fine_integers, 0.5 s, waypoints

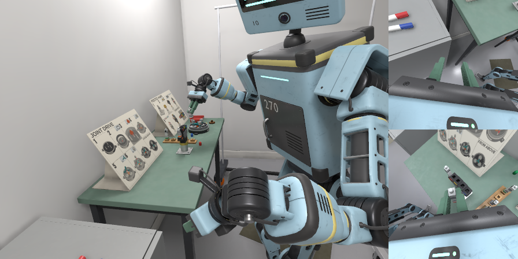R 335 -481 1036, 57 37 -74, 53 -85 -2, 14. L 517 300 974, 32 -63 -71, -89 -45 0, 41. Base. Camera 604 721 1354, -22 -92 -33, -97 25 -7
33484,-48132,103640,-26383,-7443,-10195,1422,51685,29964,97354,22045,-13517,9042,4078,0,0,0

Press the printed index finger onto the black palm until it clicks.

35894,-39215,104379,-21543,-12909,-10084,8,51670,29934,97327,22044,-13510,9036,4078,5,28,6
